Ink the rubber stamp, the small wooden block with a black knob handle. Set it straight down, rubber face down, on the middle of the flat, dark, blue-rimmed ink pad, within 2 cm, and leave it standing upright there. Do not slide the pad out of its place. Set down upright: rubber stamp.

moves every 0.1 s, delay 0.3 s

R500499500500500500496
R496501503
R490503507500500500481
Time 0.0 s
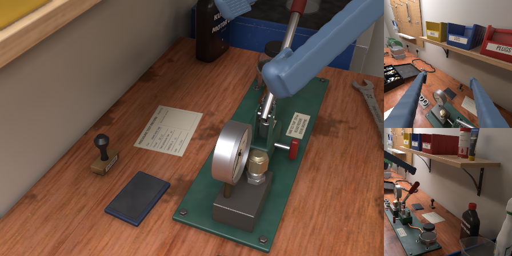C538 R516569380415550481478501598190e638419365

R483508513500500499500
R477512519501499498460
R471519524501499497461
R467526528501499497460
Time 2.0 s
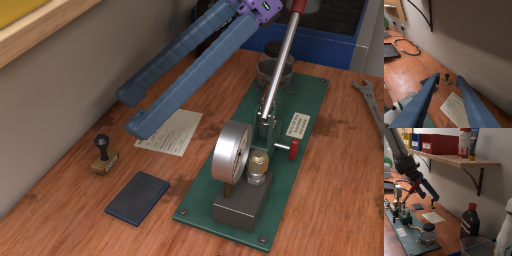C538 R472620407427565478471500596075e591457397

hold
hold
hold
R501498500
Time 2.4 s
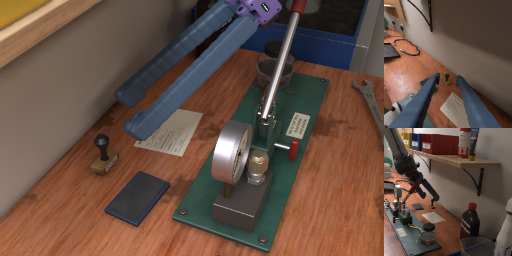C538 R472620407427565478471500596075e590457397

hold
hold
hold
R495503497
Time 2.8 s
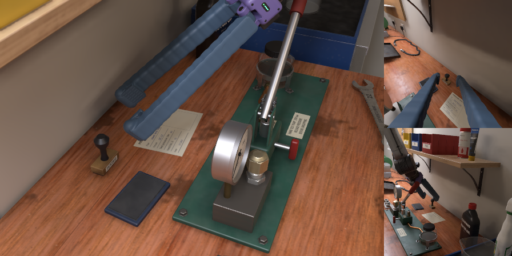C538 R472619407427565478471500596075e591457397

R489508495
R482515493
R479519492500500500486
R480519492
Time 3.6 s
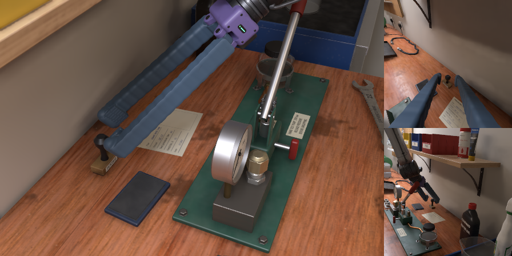C538 R462629403427565478471500596053e581466396

R496502499
hold
hold
hold
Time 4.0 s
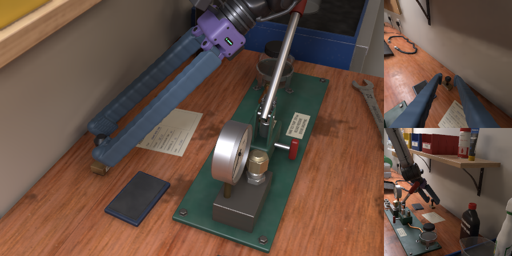C538 R458632402427565478471500596053e578468395

R500499500500500500460
R500500500500500500460
R500499500500500500460
R501499500500500500490
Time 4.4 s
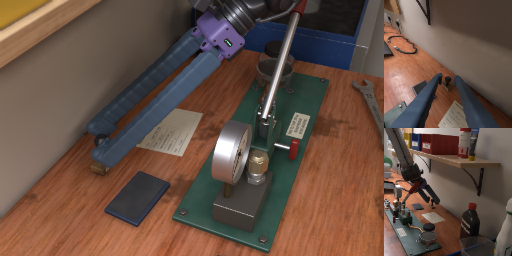C538 R458633401427565478471500596051e577469395

R500499500500500500490
R500499500500500500490
hold
hold
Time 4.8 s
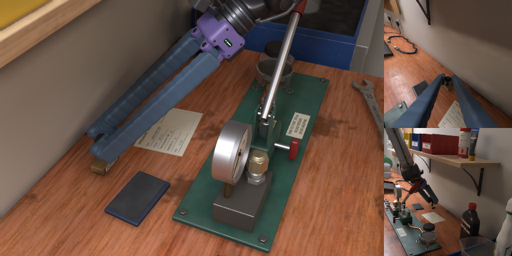C538 R458633402427565478471500596025e577469395

hold
hold
R501492499
R503485497
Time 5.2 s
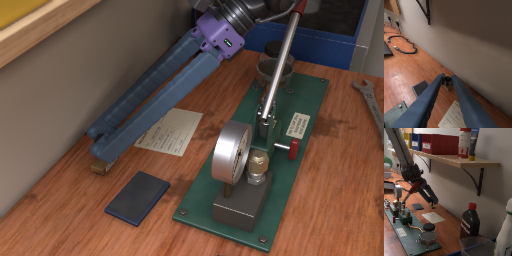C538 R458633402427565478471500596025e577469395

R508479491500496500500
R512478485500491500500
R516481479499486500500
R520485475499483500500
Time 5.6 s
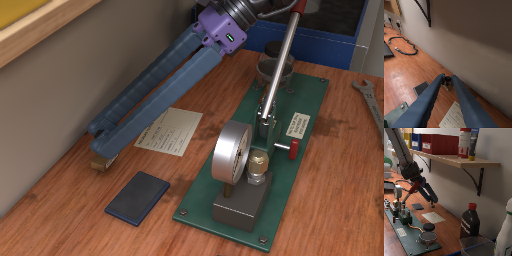C538 R459628400427565477469499595025e580465394

R522492473499483500500
R522497474499484500500
R520502477499486500500
R517505480499488499500
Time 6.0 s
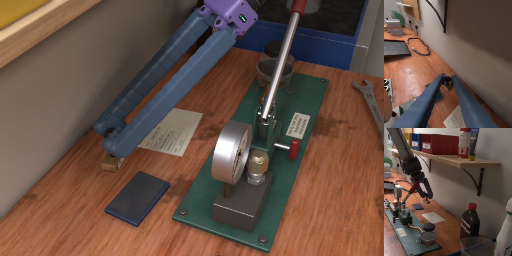C538 R467622390434565462450499587025e584462395

R513508484499491499500
R509509488500495500500
R505508493
R503506497
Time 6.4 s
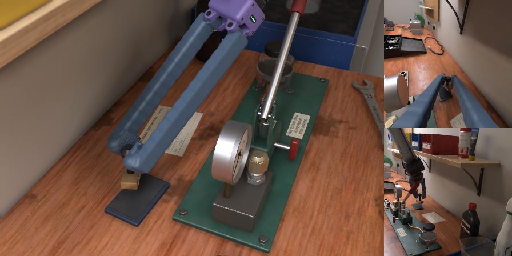C538 R475624381442565451436500577025e583464397

R501504499
hold
hold
hold
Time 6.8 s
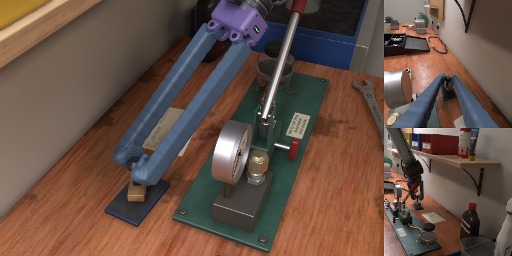C538 R476627379442565451435500576025e582466398

R500500500
R500502500
R500503500
R500504500
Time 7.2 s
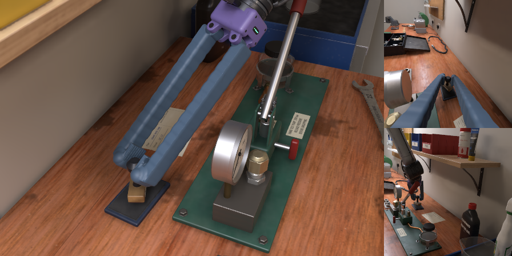C538 R476627379442565451435500576025e582466398

R500503500
R500502500
R500502500
R500502500
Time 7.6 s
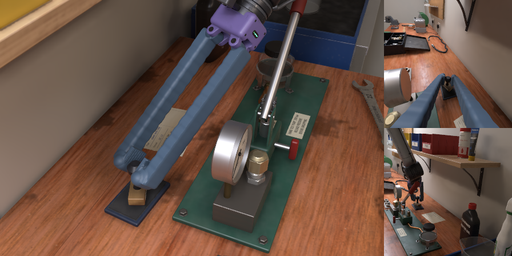C538 R476629379442565450435500576025e581467399

R500499500
hold
hold
hold
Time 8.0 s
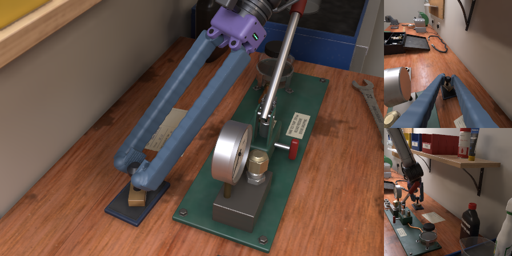C538 R476630379442565450435499576025e581468399

hold
hold
R500499500500500500539
hold
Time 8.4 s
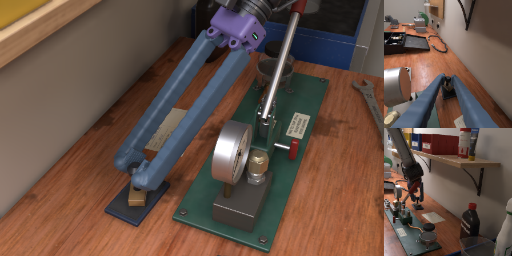C538 R476630379442565451435500576025e581468399

hold
hold
hold
R503494502
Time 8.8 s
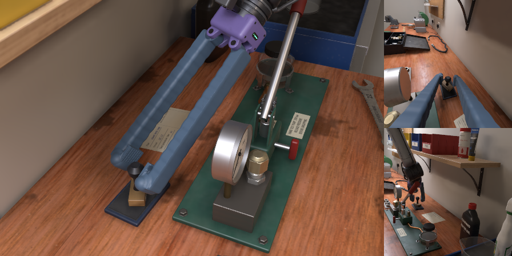C538 R476630379442565451435500576059e581468399

R507487505
R511478509
R515472512
R518467515
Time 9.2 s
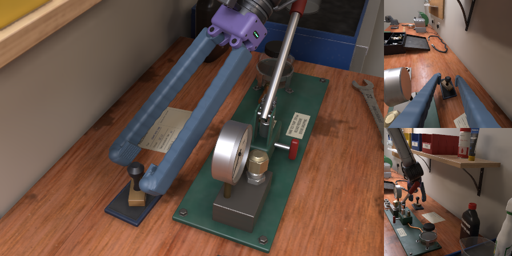C538 R477628380442565451435500576064e582467399

R521464517
R520466516
R517472514
R511481509
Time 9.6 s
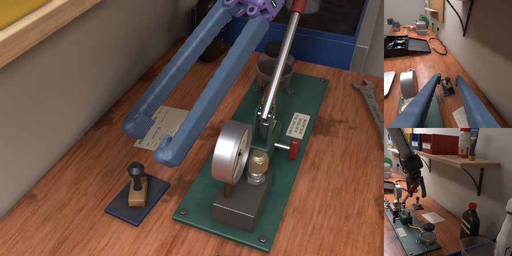C538 R484616386442565451435499576064e590459399

R507487506
R504493503
hold
hold
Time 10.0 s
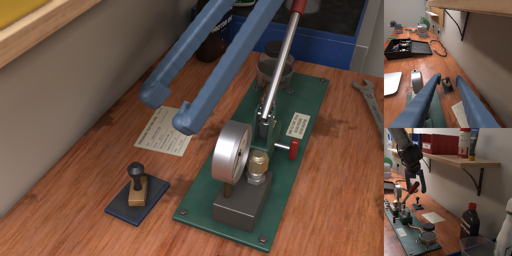C538 R490606391442565451435499576064e599451398

hold
hold
hold
hold
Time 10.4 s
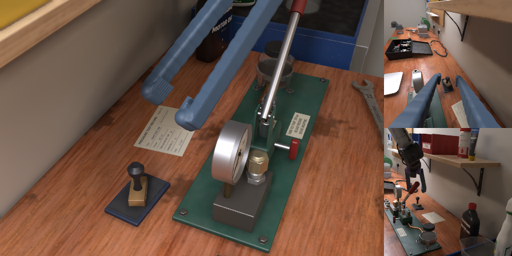C538 R491605392442565451435500576064e600451398

hold
hold
hold
hold
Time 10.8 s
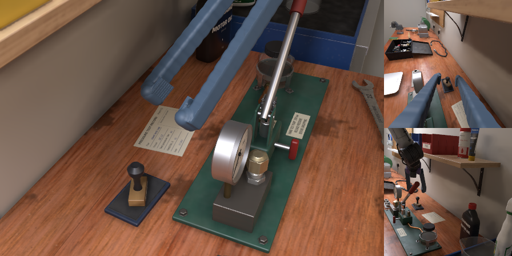C538 R491605392442565451435500576064e600451398

hold
hold
hold
hold
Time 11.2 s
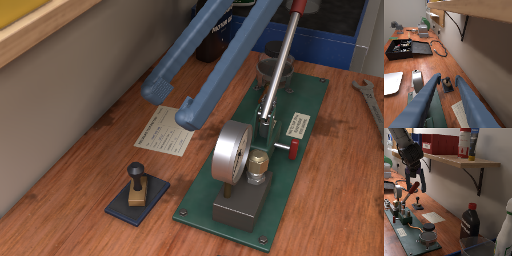C538 R491605392442565451435500576064e600451398

hold
hold
hold
hold
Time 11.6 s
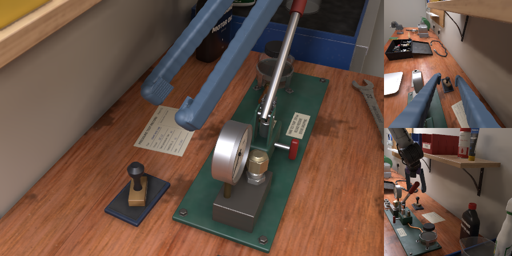C538 R491605392442565451435500576064e600451398

done
